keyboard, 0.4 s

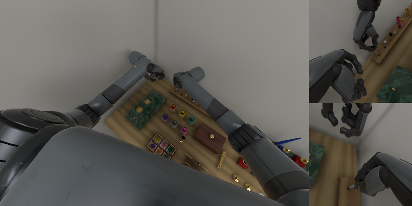R 152 641 509, 1 100 1, -37 0 93, 0, tips 17 38 123, 24 53 124, 6 56 125, -13 41 61. L 14 597 516, 0 100 0, -86 0 -51, 2, tips 17 -33 108, 25 -60 109, 6 -44 75, -13 -40 67. Base. Head 20 60. Camera 729, 0 87 50, 100 0 0

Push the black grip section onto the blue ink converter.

R> d1 f3 s1 thumb 1 9 -4 index 0 -4 -2 middle 0 -4 -3 ring 0 1 -2
